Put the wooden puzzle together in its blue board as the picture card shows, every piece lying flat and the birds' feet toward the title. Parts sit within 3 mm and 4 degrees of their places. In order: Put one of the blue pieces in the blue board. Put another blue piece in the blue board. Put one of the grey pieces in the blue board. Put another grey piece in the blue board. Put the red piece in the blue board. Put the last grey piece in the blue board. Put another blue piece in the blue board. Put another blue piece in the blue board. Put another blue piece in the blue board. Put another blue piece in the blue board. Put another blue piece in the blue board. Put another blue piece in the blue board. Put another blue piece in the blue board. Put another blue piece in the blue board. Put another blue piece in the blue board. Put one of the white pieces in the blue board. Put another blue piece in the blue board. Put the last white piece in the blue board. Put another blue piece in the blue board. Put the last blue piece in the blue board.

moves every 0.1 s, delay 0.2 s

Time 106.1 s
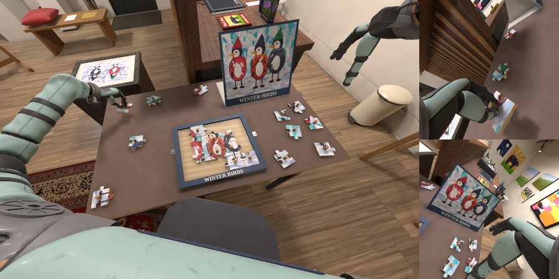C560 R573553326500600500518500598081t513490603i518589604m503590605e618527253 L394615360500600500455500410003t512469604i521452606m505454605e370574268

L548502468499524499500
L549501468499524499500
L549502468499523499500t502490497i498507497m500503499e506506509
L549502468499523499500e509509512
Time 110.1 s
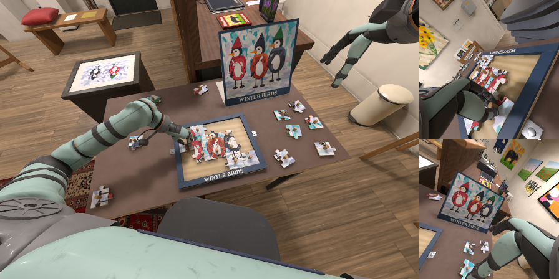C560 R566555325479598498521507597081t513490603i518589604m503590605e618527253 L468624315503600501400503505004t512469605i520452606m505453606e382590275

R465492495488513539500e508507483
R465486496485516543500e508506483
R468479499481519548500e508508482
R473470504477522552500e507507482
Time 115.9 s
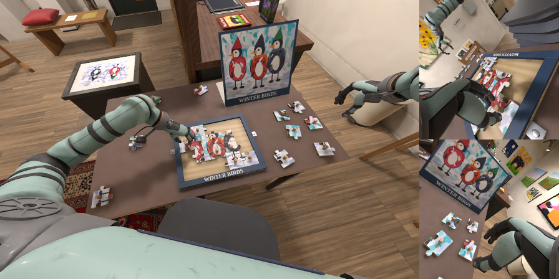C560 R600589328500600500506500600036t513513605i520561606m505561605e626539237 L467619315503600502400503504025t513479605i520441606m505442606e381588276

R476523522500469500500t500503500i500499500m500499500 L461496503499487500500i500501500
R476524522500469500500t500507499i500498500m500497499 L455501504499484500500e481488478
R476524522501468500500t499500501i500503501m500503501 L452502504499482500500e482487475
R476524523501468500500 L450500504499482500500e483483474
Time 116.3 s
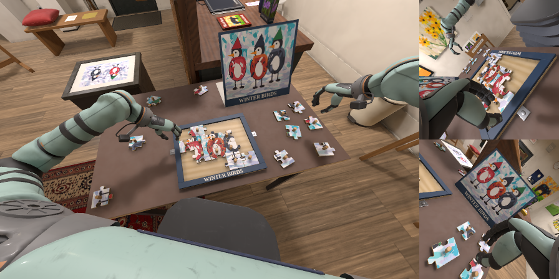C560 R591599337500600499463501593024t513520604i520556605m505557605e623549247 L454613317502600502401502487026t513480605i520441606m505441606e373581270

R477524523501468500500 L450496504499482501500e485480476
R478523520501470499500 L451491504499482501500e487478478
R480520518501474499500 L451487505499482501500e489477480
R485514513500481499500 L454486504499483501500e492479484
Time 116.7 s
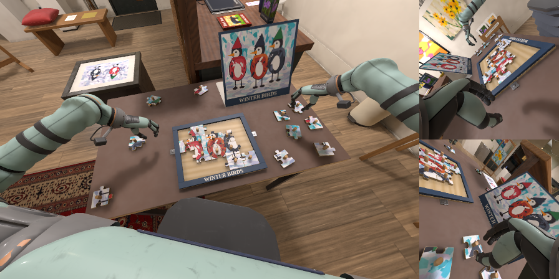C560 R581609347499600500424500565026t513520605i520558605m505559605e614561262 L433612318501600501408501460026t513480605i520442606m505441606e364573254

R490509507500487499500 L459488503500485501500
R494504503 L470491502500489501500
R497501500501498500500 L480494502500493501500
L489498501
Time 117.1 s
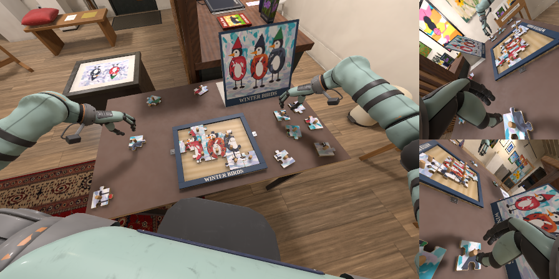C560 R576615353500600499409500542026t513520605i520558605m505559605e603566274 L415605320501600500421501439026t513480605i520442606m505441606e361567243

hold
R499500499
hold
hold
hold
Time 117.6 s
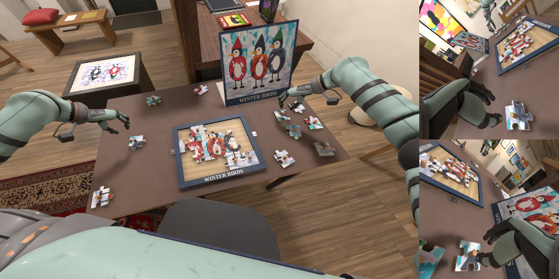C560 R576615353499600500409500542026t513520605i520558605m505559605e602567274 L411604321500600500423500436026t513480605i520442606m505441606e360566241

R500500498
L498501499
hold
R499500499
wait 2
R499514499500501499500
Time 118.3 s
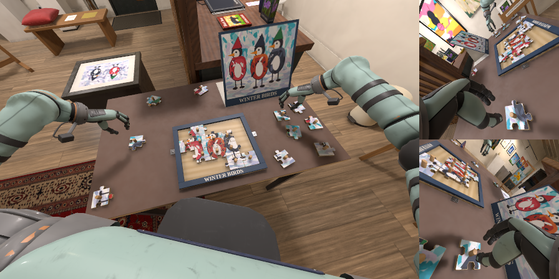C560 R576615353500600500409499542026t513520605i520558605m505559605e602567274 L411604320500600500423500436026t513480605i520442606m505441606e360566240

R500527499
R499526499
R499519499
R498510498
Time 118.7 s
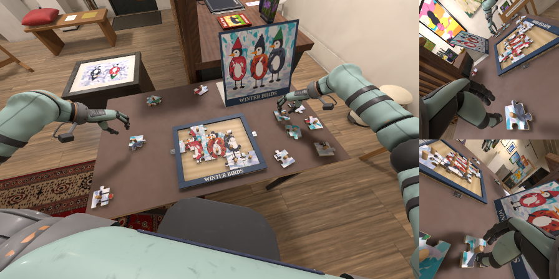C560 R577623353500600500409500543026t513520605i520558605m505559605e601569274 L411604320500600500423500436026t513480605i520442606m505441606e360566241

hold
hold
Rt500504500i500497500m500497500
Rt500507500i500495500m500495500
Ri500494500m500495500
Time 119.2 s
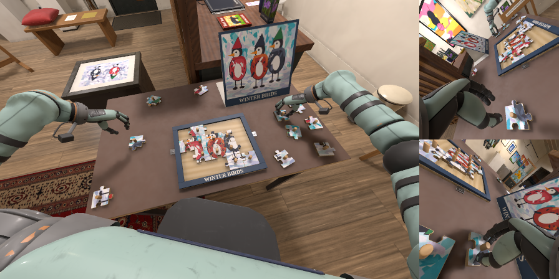C560 R577626353500600500409500543026t513520605i520558605m505559605e600572274 L411604320500600500423500436026t513480605i520442606m505441606e360566240

Rt500506500i500494500m500495500
Rt500505500i500494500m500495500
Rt500505500i500494500m500495500
Rt500506500i500494500m500494500
